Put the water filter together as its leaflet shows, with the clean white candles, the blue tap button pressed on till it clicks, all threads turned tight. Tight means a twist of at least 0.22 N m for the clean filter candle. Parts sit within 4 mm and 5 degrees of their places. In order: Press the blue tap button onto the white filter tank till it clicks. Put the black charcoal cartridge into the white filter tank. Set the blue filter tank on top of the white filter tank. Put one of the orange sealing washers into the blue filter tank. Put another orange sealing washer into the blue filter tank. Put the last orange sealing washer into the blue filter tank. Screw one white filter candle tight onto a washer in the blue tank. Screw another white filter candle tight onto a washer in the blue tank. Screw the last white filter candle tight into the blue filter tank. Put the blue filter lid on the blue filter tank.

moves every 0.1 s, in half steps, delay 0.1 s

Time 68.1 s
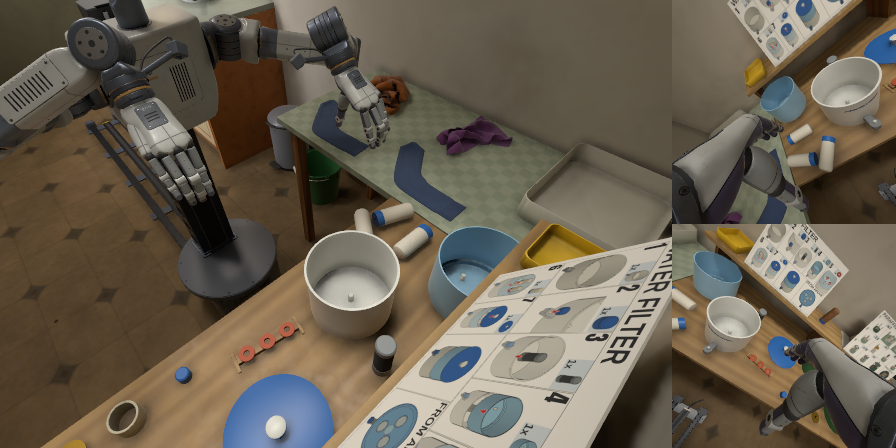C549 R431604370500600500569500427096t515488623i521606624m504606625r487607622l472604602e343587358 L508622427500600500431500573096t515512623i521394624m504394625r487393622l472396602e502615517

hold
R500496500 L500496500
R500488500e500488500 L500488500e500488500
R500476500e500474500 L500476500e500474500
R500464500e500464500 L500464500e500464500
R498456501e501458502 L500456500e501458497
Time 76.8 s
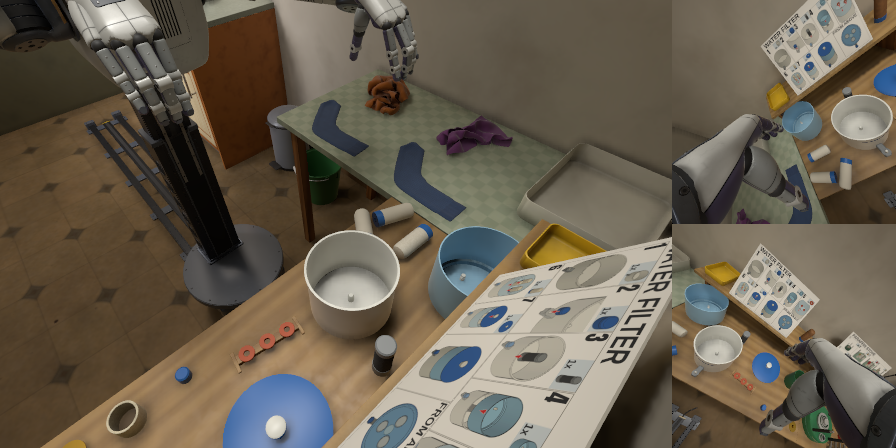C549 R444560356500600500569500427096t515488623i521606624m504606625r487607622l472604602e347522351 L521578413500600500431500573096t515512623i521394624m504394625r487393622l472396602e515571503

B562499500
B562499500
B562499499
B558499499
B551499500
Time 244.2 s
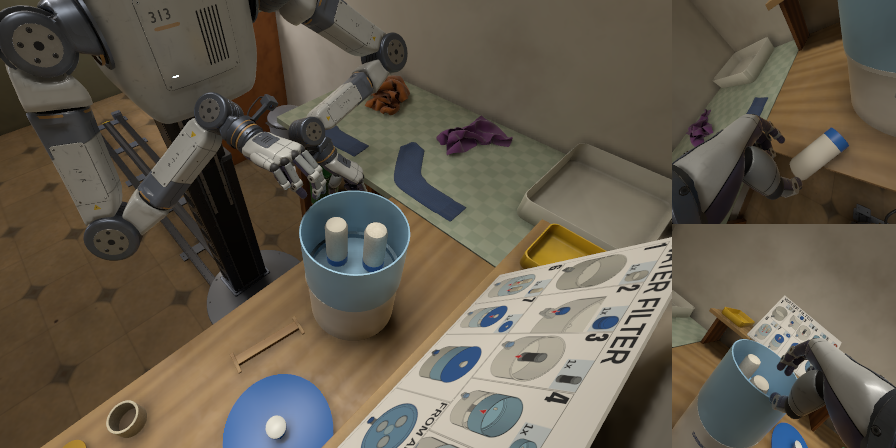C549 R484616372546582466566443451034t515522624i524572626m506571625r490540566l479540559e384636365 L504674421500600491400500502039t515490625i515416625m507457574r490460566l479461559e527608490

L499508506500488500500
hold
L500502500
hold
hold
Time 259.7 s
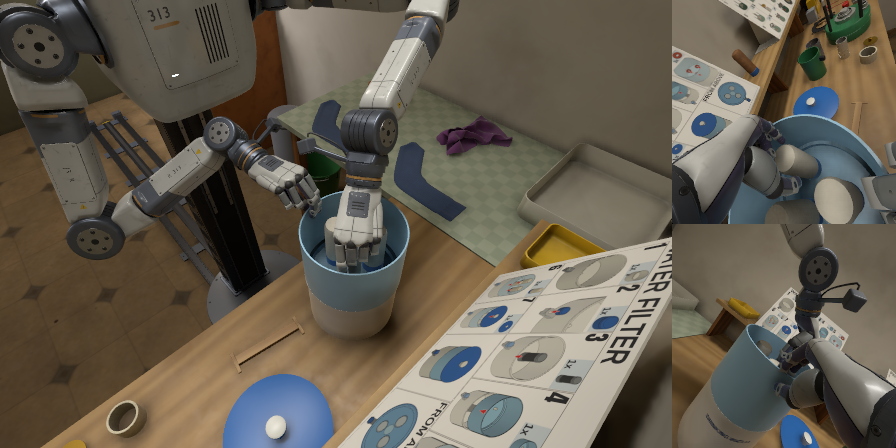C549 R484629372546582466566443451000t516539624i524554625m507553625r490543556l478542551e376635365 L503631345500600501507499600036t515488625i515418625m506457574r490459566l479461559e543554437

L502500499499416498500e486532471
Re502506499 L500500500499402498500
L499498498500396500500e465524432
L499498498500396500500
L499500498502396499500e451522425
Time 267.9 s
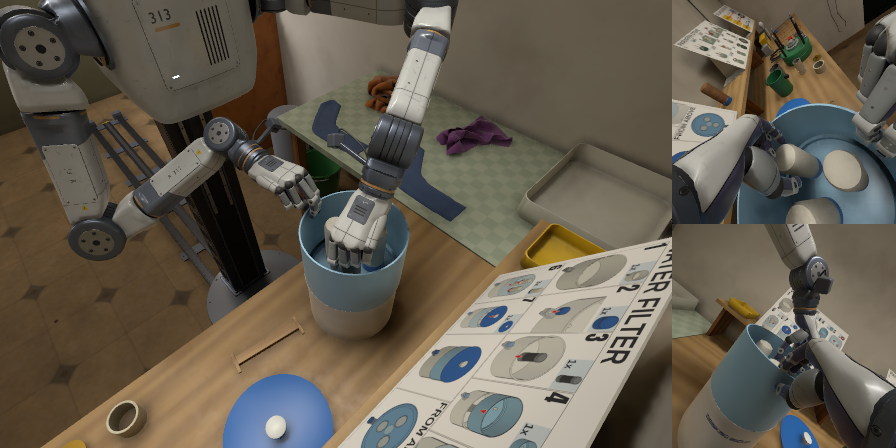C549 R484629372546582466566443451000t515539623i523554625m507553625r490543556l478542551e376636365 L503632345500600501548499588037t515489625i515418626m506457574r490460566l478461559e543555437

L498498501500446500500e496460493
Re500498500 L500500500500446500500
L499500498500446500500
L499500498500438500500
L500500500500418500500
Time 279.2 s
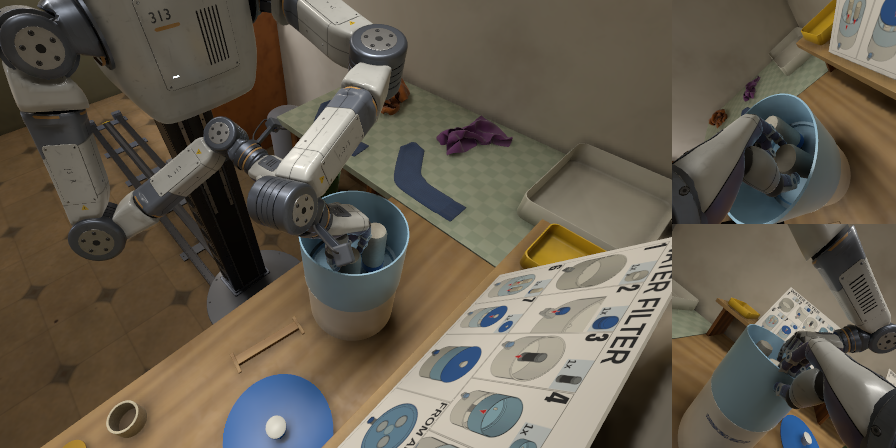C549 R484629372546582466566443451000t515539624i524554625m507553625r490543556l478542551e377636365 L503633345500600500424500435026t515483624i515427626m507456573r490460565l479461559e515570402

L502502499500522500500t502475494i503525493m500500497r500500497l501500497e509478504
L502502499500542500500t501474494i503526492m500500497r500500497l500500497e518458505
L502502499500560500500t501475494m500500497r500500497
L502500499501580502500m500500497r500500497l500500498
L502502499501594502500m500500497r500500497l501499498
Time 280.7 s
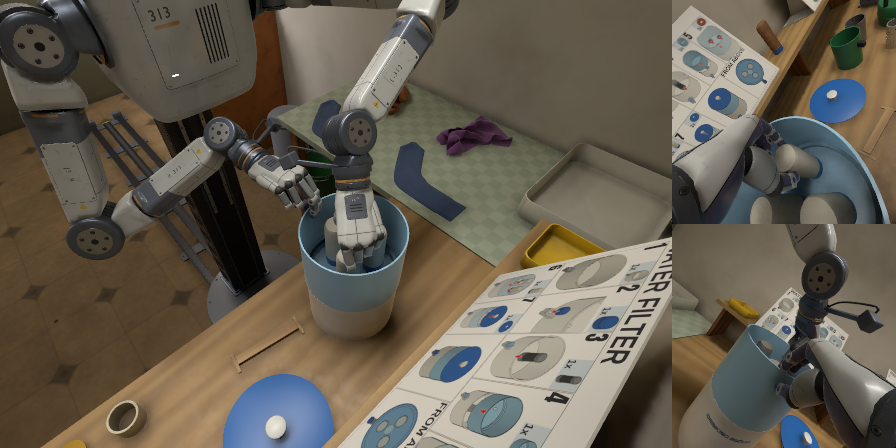C549 R484629372546582466566443451000t515539624i524554625m507554625r490543556l478542551e376636365 L502633345501600500500500600025t515481624i514427625m507455563r490457556l478458551e541547433

L500502500501542502500
L500502500501540502500
L500502500501542502500e494484494
L502500499500540500500e510534508
L500502500500538500500e521572522
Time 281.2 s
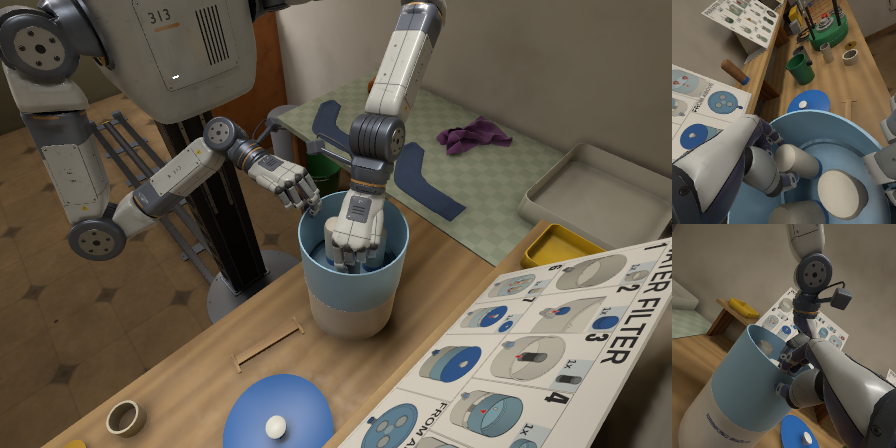C549 R484629372546582466566443451000t515539624i524554625m507553625r490543556l478542551e377636365 L502633345500600500538500592025t514481624i514427625m507455563r490457556l478458551e540543432

L500502500500540500500e518582522
Re500500500 L500500500500540500500e511578517
L500500500500550500500e502586511
L500500500500568500500e490592495
L500502500500582500500
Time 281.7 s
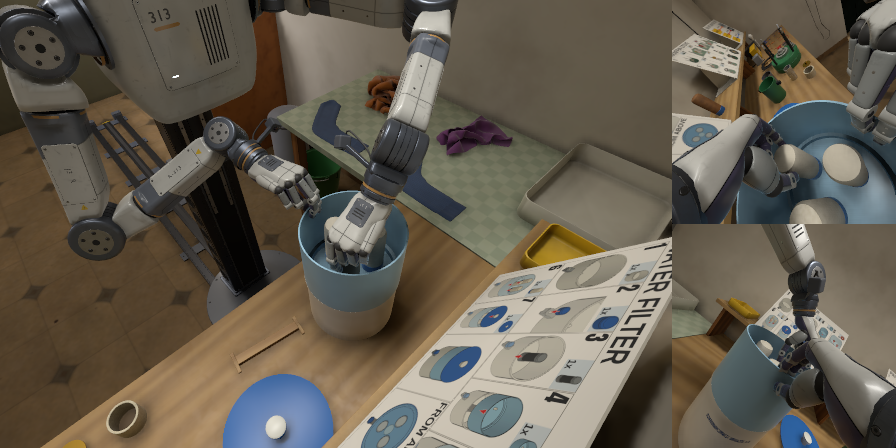C549 R484629372546582466566443451000t515539624i524554625m507553625r490543556l478542551e376636365 L502633345500600500576500565025t514481624i514427625m507455563r490457556l478458551e541566435

L500502500500592500500
L498502501500598500500
L498502501500598500500e447502420
L499502503499598498500
L501502502501600497500
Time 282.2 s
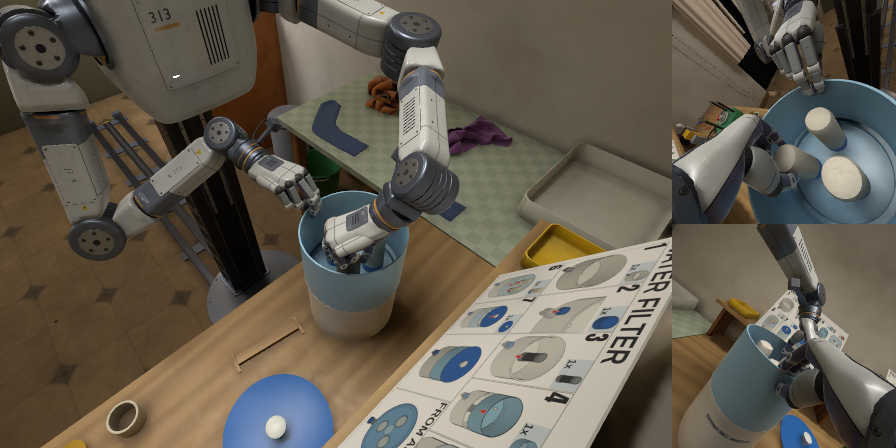C549 R484629372546582466566443451000t515539624i524554625m507553625r490543556l478542551e377636365 L502633345499600499598501482025t514482624i514427625m507455563r490457556l478458551e529571416

L500502500501598497500
L500502500501584497500e437484438
L501500502501570497500
L502500503502554496500
L502502503502540496500
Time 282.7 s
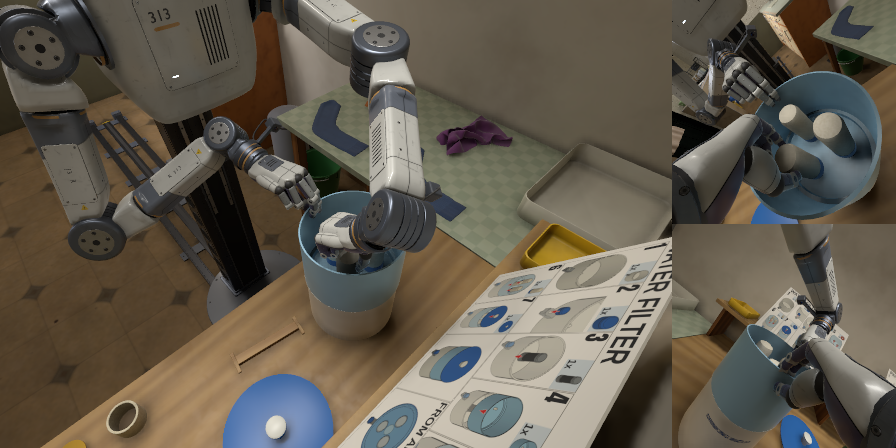C549 R484629372546582466566443451000t516539624i524554625m507553625r490543556l478542551e377636365 L502633345499600499561500421025t519482624i514428625m507455563r490457556l478458551e514569401

L503502501501522497500t494475494
hold
Lt491474493
hold
Rt500512496i499494498m499493497 Lt495482497i504518496
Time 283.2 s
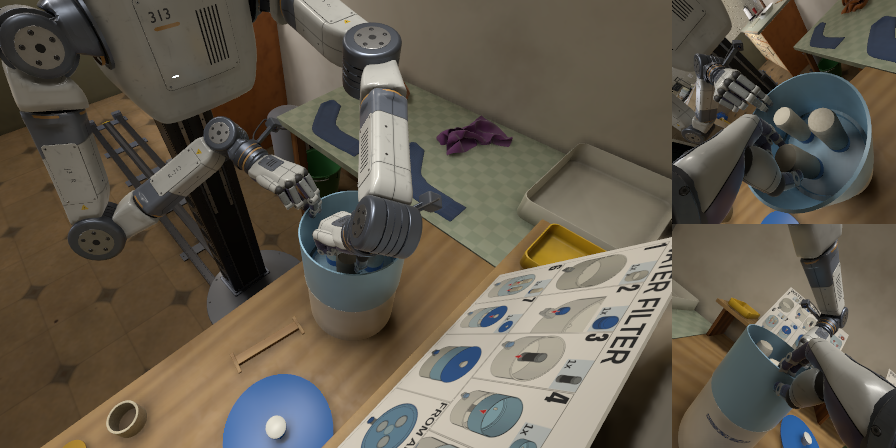C549 R484629372546582466566443451000t516539624i524554625m507554625r490543556l478542551e376636365 L502633345500600500554500416025t520482624i514428625m507455563r490457556l478458551e512569400

Rt500504499i500498500m500498499 Lt498495499i501505499
Rt500499500i500501500m500501500 Lt500502500i500499500
Rt500497500i500503500m500503500 Lt500503500i500497500
Rt500495500i500507500m500506500 L501496502500500500500t500505500i500494500m500500501
Rt499483500i500516499m500518499r500499502l500500503 L500480500t497508500i501490500m500501505r500501502l500501501
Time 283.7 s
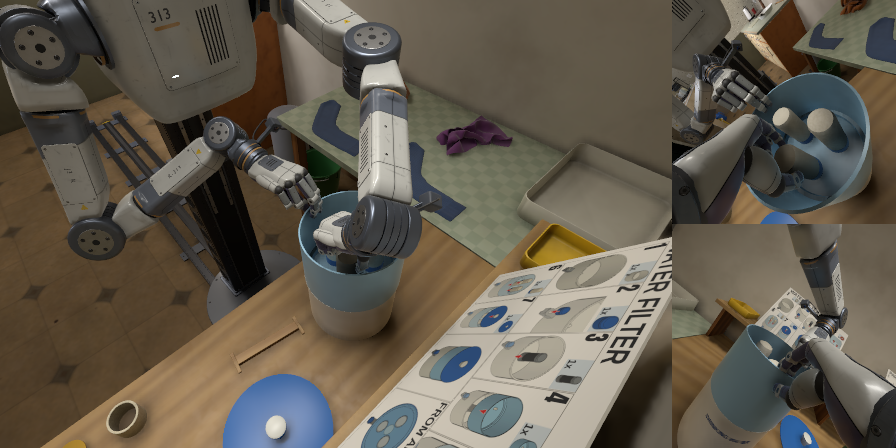C549 R484629372546582466566443451008t516535624i525559626m507557626r490543556l478542551e376636365 L502633345500600500554500416031t521485624i514424625m507455563r490457556l478458551e513569400

R500496500t499483500i499513500m500515500r500498506l501498505 L502462499500502500500t496504500i501493500m500500506r500502506l501502505
R500482500t500491500m499509500r500499504l501497506 L500450500t496501500m500500506r500501504
R500468500r500497504l500499503 L498444501t497499500m499500506r500501506l501502504e511466503
R501460502r500498504l500500502 L500452500r500501505l500501504
R501458502t500501500l500500502 L502464499m500501503l500500504
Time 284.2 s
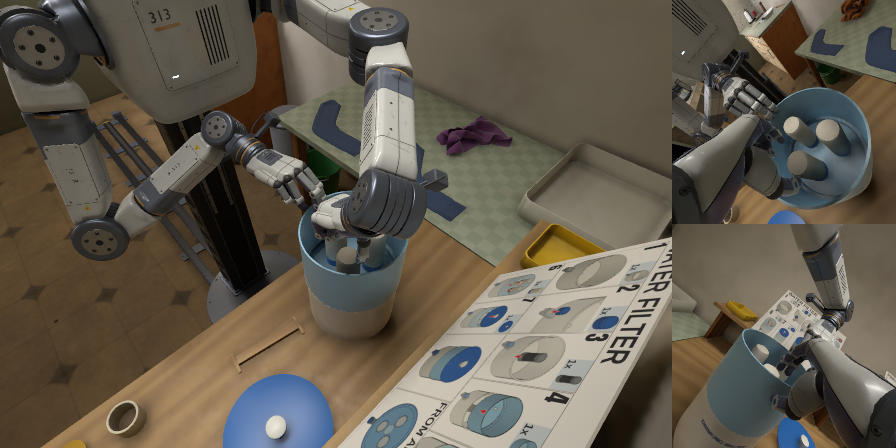C549 R484623372546582466566443451035t515522624i524571626m506572625r490539563l478540557e380636365 L502620345500600500553500415038t516489624i515417625m506456573r490459564l479461557e515562401

R500462500 L500478500
R500470500r500501501 L500486500m500500501r500500501
R500478500r500501501l501500501
R500486500r500501501
Rl500499501
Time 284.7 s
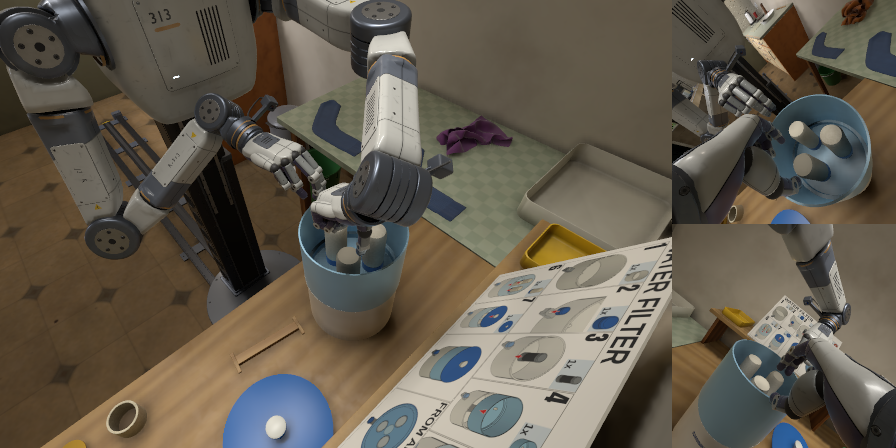C549 R484616372546582466566443451035t515522624i524571626m506572625r490540565l479540559e384637366 L502617345500600500553500415037t515489624i515417625m506456574r490460566l478461560e516560401

hold
hold
Rt500493500i500507499m500507500 L518500510500478500500
R500498496t500490500i500510499m500510500 L539500521500454500500
R498488478502498503500i500508500e503490475 L555500532500440500500e564502561
R494476452504496507500e502482454 L563500536500432500500e570500574
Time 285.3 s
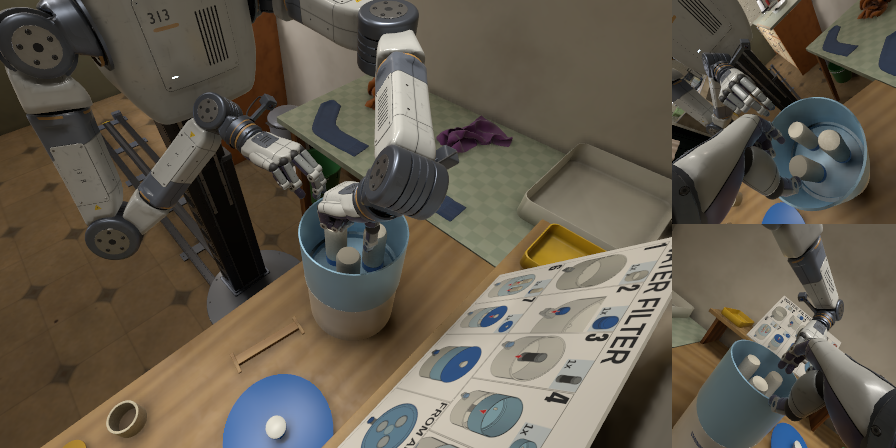C549 R484615371546582466566443451050t515515624i524579625m506579625r490540566l478539560e385636364 L507617348500600500571500429037t515489624i515417625m506456574r490460566l478461560e524561409

R488472420507492512500e494472433 L564500535500428500500e569504584
R481476398510490515500e482464419 L561500533499428503500e562506588
R479498391511490514500e456458419 L560500531498430501500e556504590
R480528392512488516500 L562500534500430500500e550500594
R483558402511488517500 L561500537500428500500
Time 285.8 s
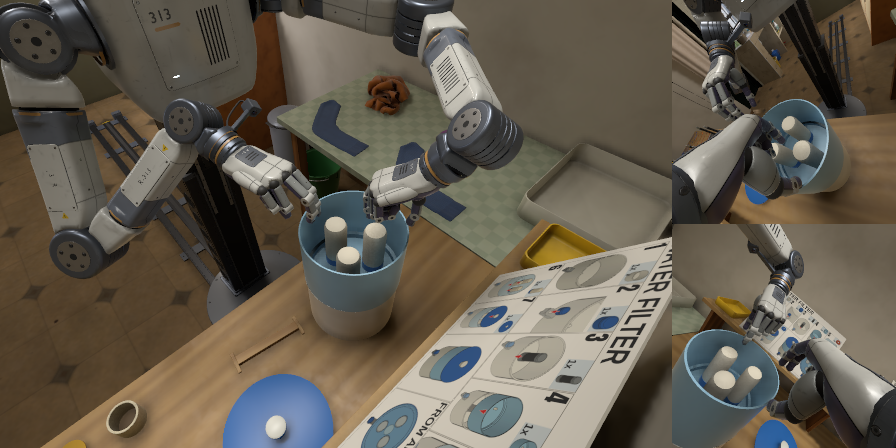C549 R480612347538590477576456453054t515512624i524581626m506581625r490540566l478539560e376626344 L524617357500600500599500489037t515489624i515417625m506456574r490460566l478461560e541561433

R485576415510490515500 L561498537498430501500
R485586420507490515500 L563500536498430501500
R487588419507490515500 L562500534500428500500e522492592
R487588419508490516500 L561500533500430500500e516486589
R487586419507492515500 L561500533500430500500
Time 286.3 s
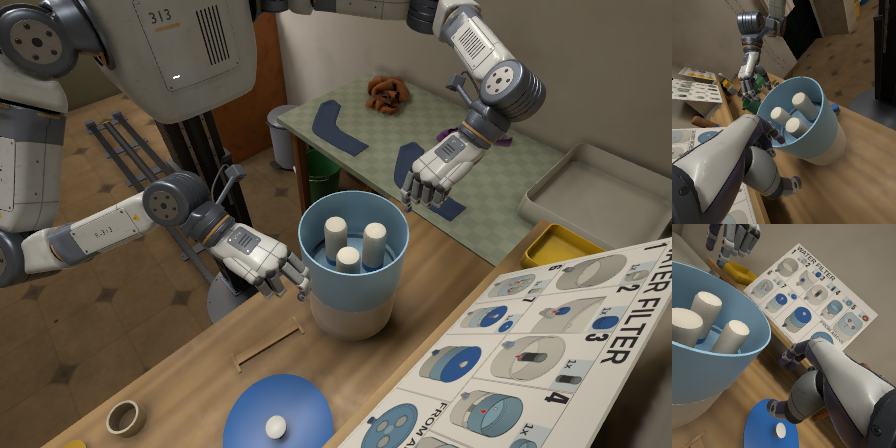C549 R475634324525596488587472459054t515512624i524581626m506581625r490540566l478539560e361617336 L541617367500600500584500554037t515489624i515417625m506456574r490460566l478461560e548560458

R487588419507492515500 L562500534500430500500
R486586421507490515500 L562500534500430500500
R486586421505490516500 L563500536500430500500
R486586421505490516500 L560500536500430500500e496478561
R487584423505492516500 L561500533499428498500
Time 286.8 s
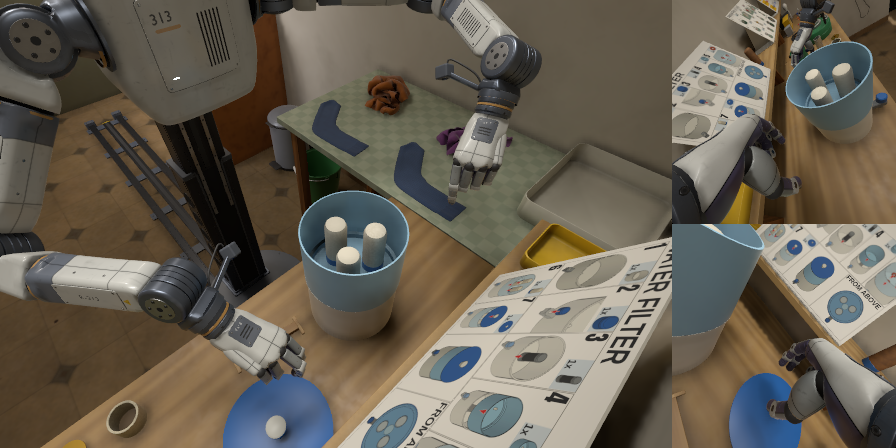C549 R471659302511599496593488466054t515512624i524581626m506581625r490540566l478539560e363611329 L559617377500600501532500595037t515489624i515417625m506456574r490460566l478461560e548557478

R489578429504492514500 L558500532499432498500
R492560446505494511500 L548500527500446500500
R494538464503496508500 L535498518500460500500
R496522479 L521500511500474500500
R498512489499498503500 L511500507500486500500
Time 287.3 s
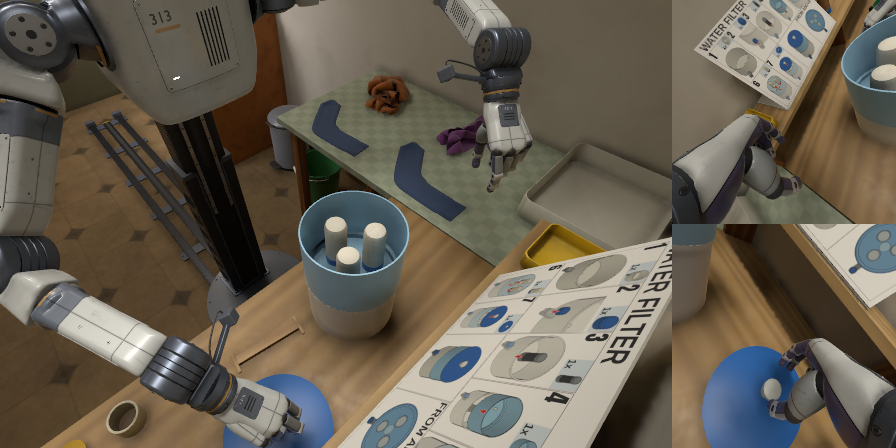C549 R468675287501600500596499471054t515512624i524581626m506581625r490540566l478539560e372611327 L571617384500600500481500598037t515489624i515417625m506456574r490460566l478461560e547554486

R500504496 L505500504500494500500
hold
hold
R499518498t500502500m500499500
R498536497i500499500m500498500
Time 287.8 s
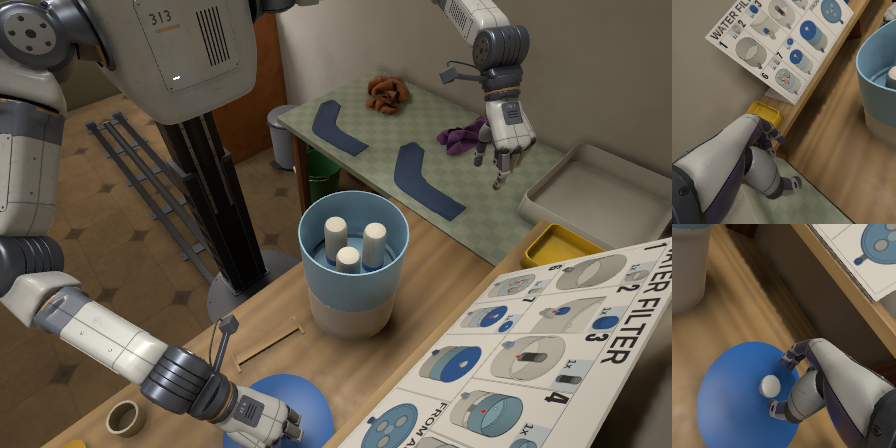C549 R468676286500600500596500472054t515512624i524581626m506581625r490540566l478539560e373611327 L572617384500600500477500597037t515489624i515417625m506456574r490460566l478461560e547554486

R497536499t500501500
R500528500
R501520502
R500514500
hold
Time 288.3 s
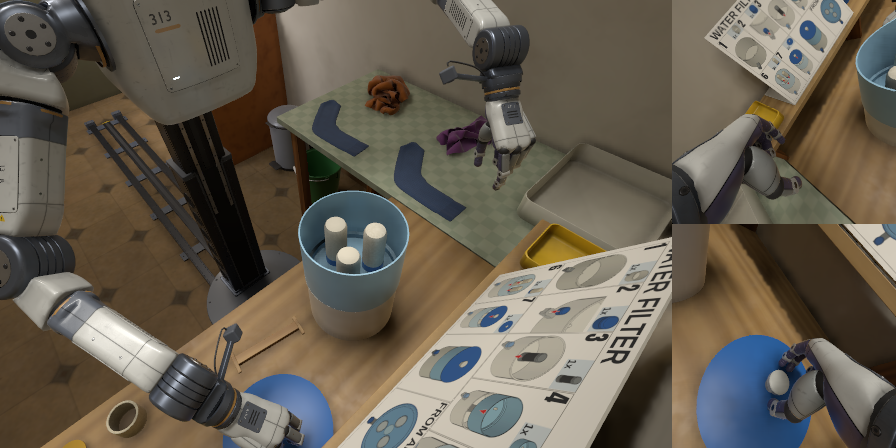C549 R468684286500600500596500472051t515514624i524580626m506580625r490540566l478539560e375613329 L572617384500600500477500597037t515489624i515417625m506456574r490460566l478461560e547554486

R500502500
hold
hold
Rt500505500i500495500m500495500
hold
Ri500495500m500495500
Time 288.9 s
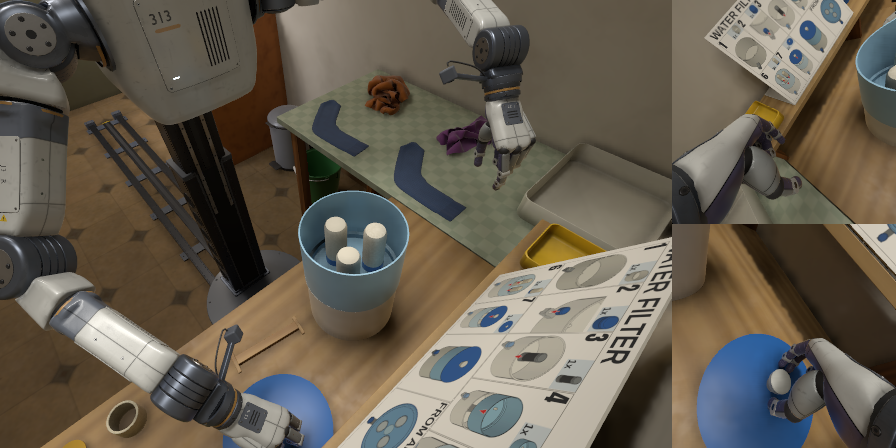C549 R468685286500600500596500472044t515517624i524577626m506576625r490540566l478539560e376613329 L572617384500600500477500597037t515489624i515417625m506456574r490460566l478461560e547554486

Rt500504500i500494500m500495500
Ri500494500m500495500
Rt500504500i500494500m500495500
Rt500504500i500494500m500495500
Rt500499500i500499500m500495500
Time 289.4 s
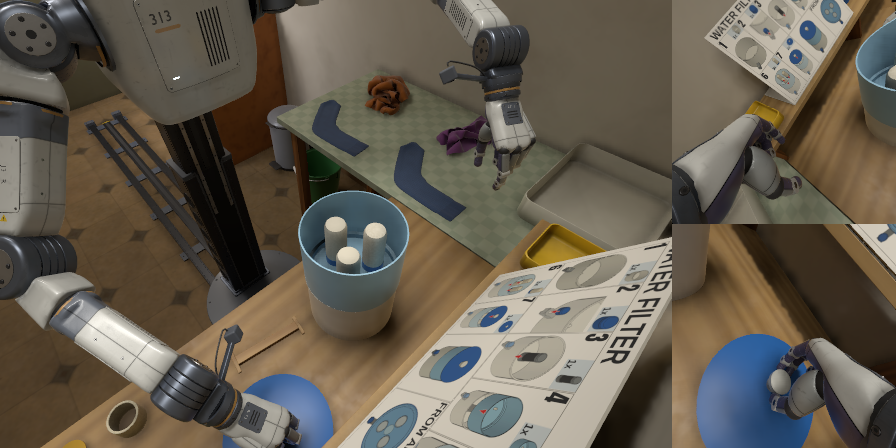C549 R468685286500600500596500472033t515521624i524569626m506568626r490540566l478539560e376613329 L572617384500600500477500597037t515489624i515417625m506456574r490460566l478461560e547554486

Rt500504499i500496499m500498499
Rt501513498i499493498m500495498r500500498l501501498
Rt501518496i499491498m500494497r500500497
Rr500500497l501501497
R498488501t501517496i499490498m500493498r500500497
R498466504r500500497l500500498
R492444510t502518496i498489497m500492497r500500497l500500498
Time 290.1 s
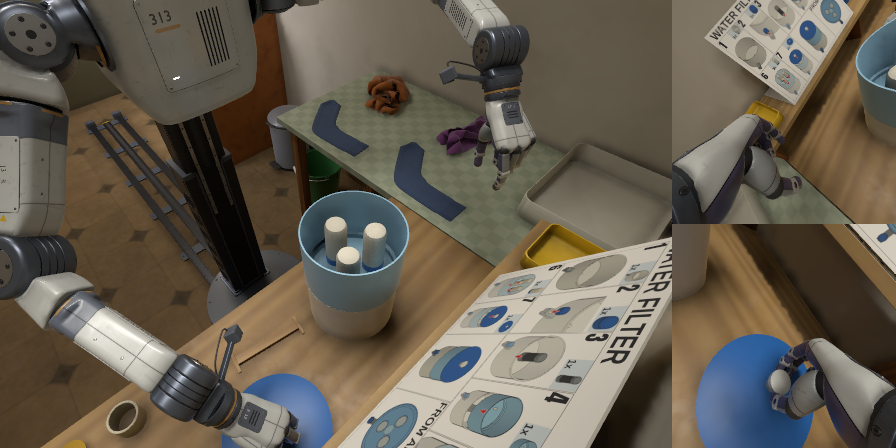C549 R468683286500600500596500472031t515522624i524568626m506568625r490540562l479540556e374612328 L572617384500600500477500597037t515489624i515417625m506456574r490460566l478461560e547554486

R486426518t502516496i498490497r500500497l500500498
R486412527t502519496i498489497m500491497l500501498
R499398532t502522495i499488497r500501497l500501498e469466484
R512388530t502524493i498487496m500490496l500501498e484464479
R518386529l500501498e496468479
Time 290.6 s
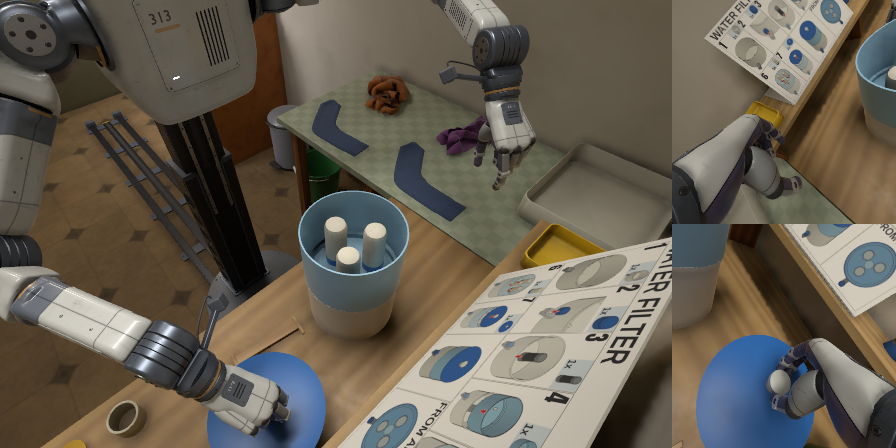C549 R466660292500600500596500472030t515522624i524568626m506567625r490541558l478541553e365605324 L572617384500600500477500597037t515489624i515417625m506456574r490460566l478461560e547554486

R519388531m499490496r499501499e505470478
R518386529
R518386529
R518386529t502523494r500502499
R523392537
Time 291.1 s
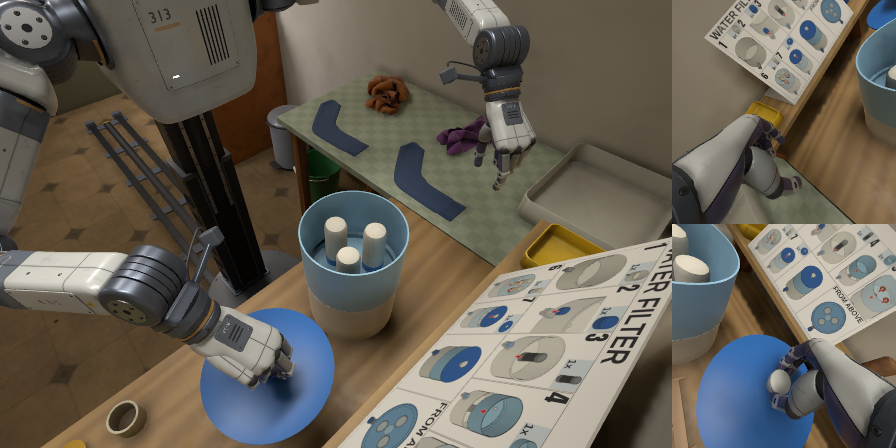C549 R471629300500600500596500471030t515523624i523568626m506567625r490542556l478542551e368597318 L572617384500600500477500597037t515489624i515417625m506456574r490460566l478461560e547554486

R531398549
R540418564
R551446581
R558476593
R561496597
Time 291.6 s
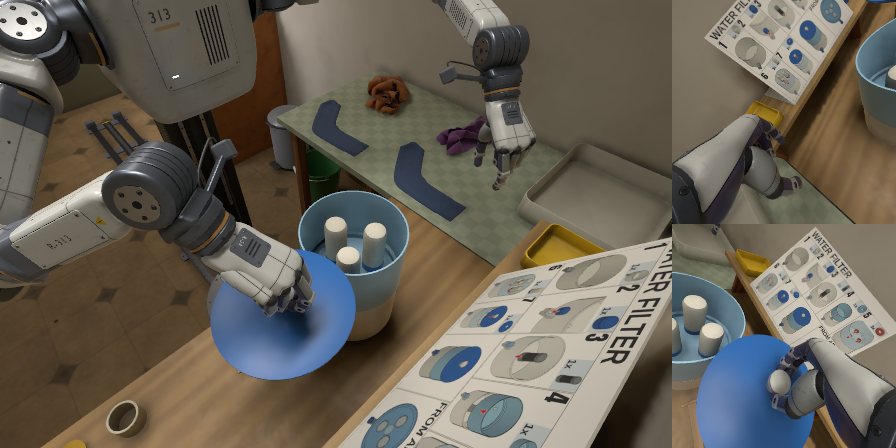C549 R481608317500600500596500472030t515522624i523568626m506567625r490543556l478542551e385595316 L572617384500600500477500597037t515489624i515417625m506456574r490460566l478461560e547554486

R561506601
R560508599
R560508599
R558510596
R547508579
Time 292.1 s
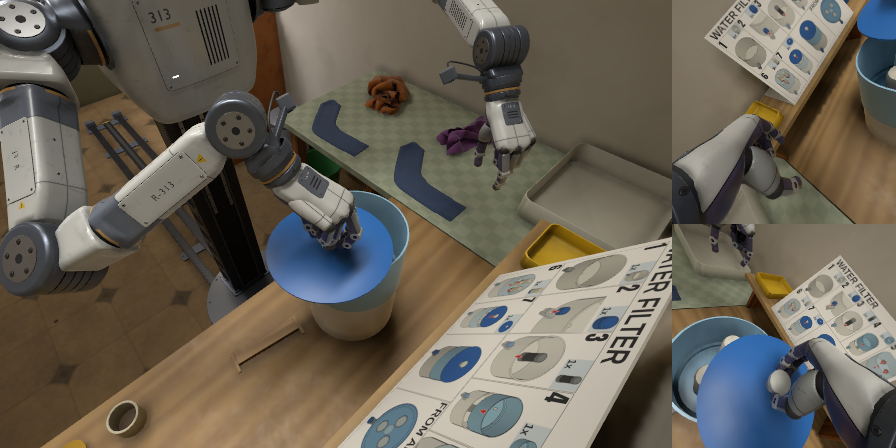C549 R498610344500600500596500472030t515522624i523568626m506567625r490543556l478542551e408599323 L572617384500600500477500597037t515489624i515417625m506456574r490460566l478461560e547554486

R534504554
R520502532
R510500520
R504500510
hold
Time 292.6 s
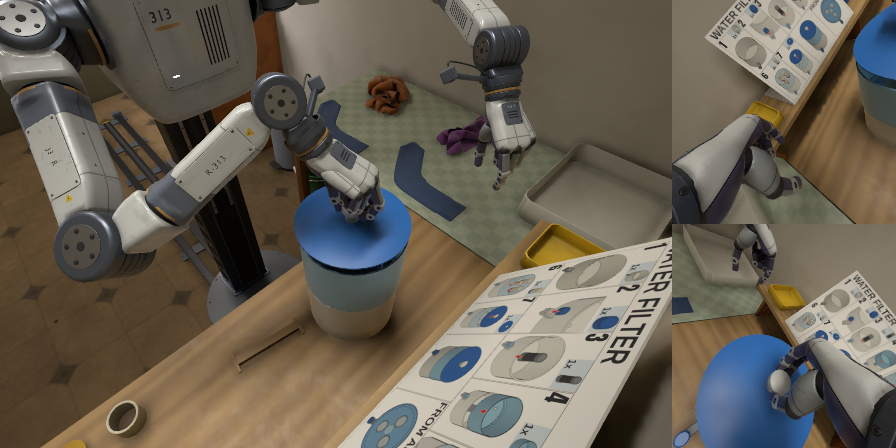C549 R505611356500600500596500472030t515522624i523568626m506567625r490543556l478542551e416600327 L572617384500600500477500597037t515489624i515417625m506456574r490460566l478461560e547554486

hold
hold
R501510497502500499500
R502518496504500500500
R502520496
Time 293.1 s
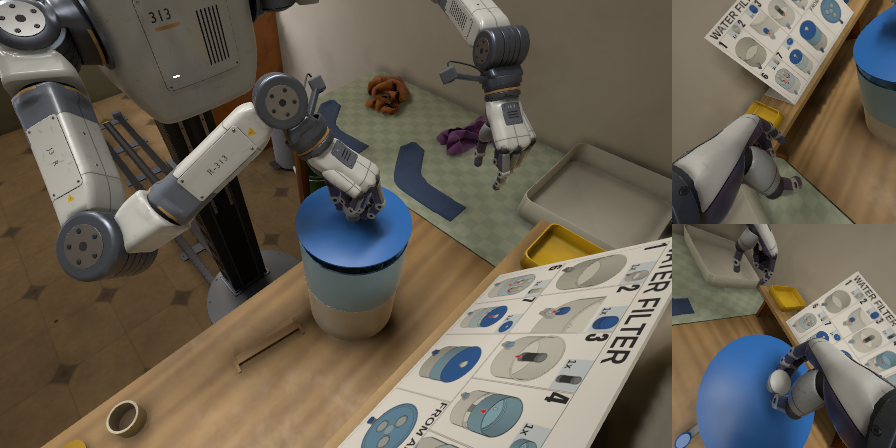C549 R505613356500600501596500472030t515522624i523568626m506567625r490543556l478542551e415601328 L572617384500600500477500597037t515489624i515417625m506456574r490460566l478461560e547554486

R502516499
R500514500
R500512500
R500508500
hold
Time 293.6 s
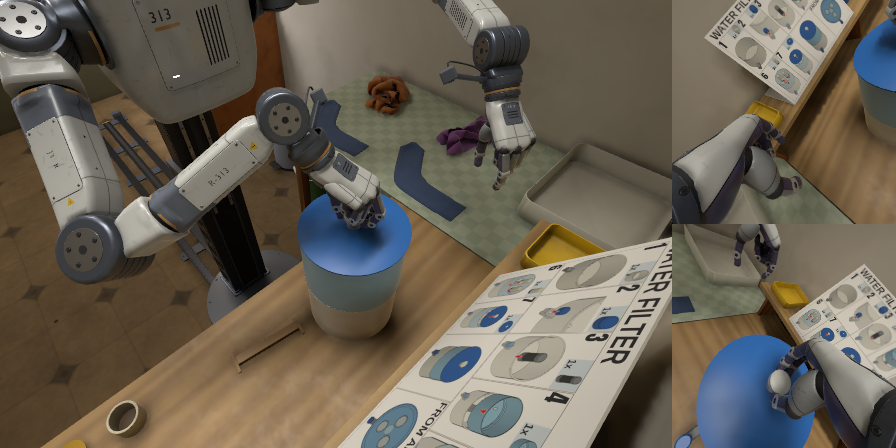C549 R505617356500600502596500472030t515522624i523568625m506567625r490543556l478542551e413603328 L572617384500600500477500597037t515489624i515417625m506456574r490460566l478461560e547554486

hold
Rt501512498i500493499m500495499
Rt500499500i500499500m500499500
Rt500498500i500502500m500502500
R500498500t500496500i499504500m500504500
R500482500t500491500i499511500m500512500r500499502l500499501e507486493
R500462500t500492500i500510500r500496504l500500503
R498454497t500497500r500499505l500499504
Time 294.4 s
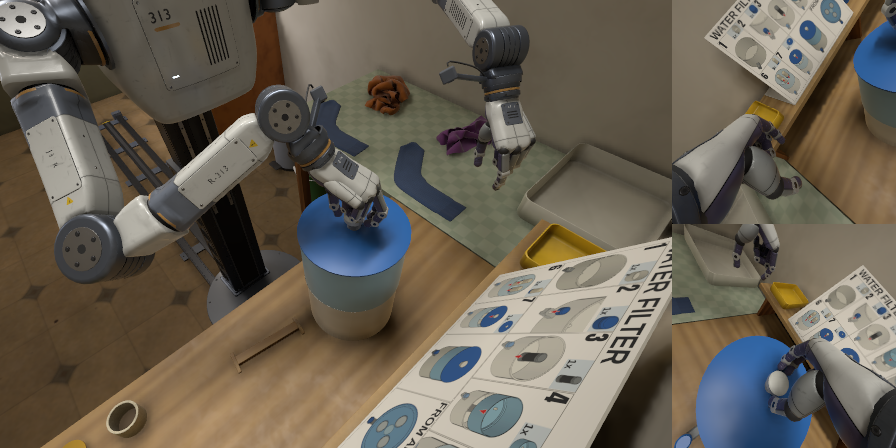C549 R505613355500600502596500472050t515513625i523578626m506578625r490542558l478541552e415600327 L572617384500600500477500597037t515489624i515417625m506456574r490460566l478461560e547554486

R495458492i501501500r500499503
R484470470r500501504l501498504
R472482444
R460496421r500501503l501499503
R452506408m501500500r500500502
